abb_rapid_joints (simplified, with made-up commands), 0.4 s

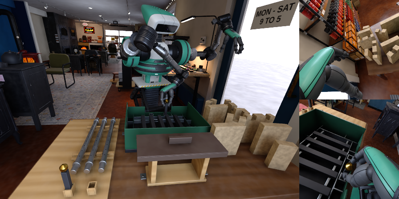R joints 116 2 -122 113 -79 97 37, 343 -64 108, 34 -12 -93, -30 -95 1, 3, tips 16 34 124, 16 60 125, 7 45 63, -10 42 56, -22 41 51. L joints -9 85 66 124 94 -102 31, 352 363 426, 0 1 -100, -100 0 0, 96, tips 15 12 123, 21 -106 124, 4 -106 125, -13 -107 122, -28 -104 102. Torso joints 244. Base. Camera 996 -485 455, -84 39 -38, 41 91 4
T_ROB_R: MoveAbsJ [115.9,2.3,-121.7,113.2,-79.0,97.2,36.9], v10, fine, tool0;
T_ROB_R: g_MoveTo 3.1;
T_ROB_R: Set_thumb [15.8,34.1,123.8];
T_ROB_R: Set_index [15.7,59.8,124.6];
T_ROB_R: Set_middle [6.5,44.6,63.3];
T_ROB_R: Set_ring [-10.3,42.5,56.0];
T_ROB_R: Set_little [-21.7,41.5,51.3];
T_ROB_L: MoveAbsJ [-8.8,85.2,65.9,124.4,94.4,-102.2,30.7], v10, fine, tool0;
T_ROB_L: g_MoveTo 96.0;
T_ROB_L: Set_thumb [15.0,12.0,123.1];
T_ROB_L: Set_index [21.1,-105.7,124.2];
T_ROB_L: Set_middle [4.0,-106.2,125.3];
T_ROB_L: Set_ring [-12.6,-106.9,121.5];
T_ROB_L: Set_little [-28.2,-104.4,102.2];
Set_torso [244.1];
Set_base [0.0,0.0,0.0];

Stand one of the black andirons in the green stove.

T_ROB_R: MoveAbsJ [114.4,1.6,-123.0,112.2,-80.3,96.2,37.2], v40, fine, tool0;
T_ROB_R: g_MoveTo 0.0;
T_ROB_R: Set_thumb [15.8,35.7,123.2];
T_ROB_R: Set_index [15.7,58.4,124.1];
T_ROB_R: Set_middle [6.5,44.1,63.6];
T_ROB_R: Set_ring [-10.1,42.4,56.0];
T_ROB_R: Set_little [-21.0,40.9,51.9];
Set_base [-0.1,0.0,0.0];
